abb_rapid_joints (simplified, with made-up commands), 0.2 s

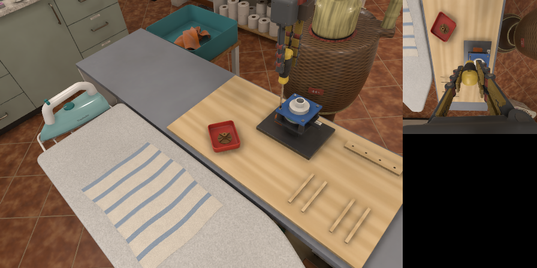R joints 9 1 23 92 1 65 -83, 549 -80 289, 0 1 -100, -96 29 0, 31. Torso joints 243. Camera 1192 33 747, -56 -35 -75, -41 90 -12
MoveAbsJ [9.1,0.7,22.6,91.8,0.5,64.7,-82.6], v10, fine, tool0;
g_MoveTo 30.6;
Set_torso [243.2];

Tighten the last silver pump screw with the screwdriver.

MoveAbsJ [9.1,0.7,22.7,92.0,0.4,64.7,-50.5], v10, fine, tool0;
g_MoveTo 21.6;
